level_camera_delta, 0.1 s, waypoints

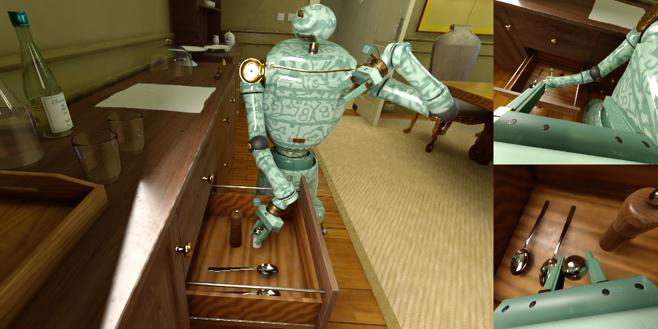R 66 727 720, -49 84 -24, -44 0 90, 37. L 345 215 912, -77 64 -5, -2 4 100, 110. Camera 833, 2 49 87, 100 -4 0

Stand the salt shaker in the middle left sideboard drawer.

R500520499499499500463 L500532489503500500500
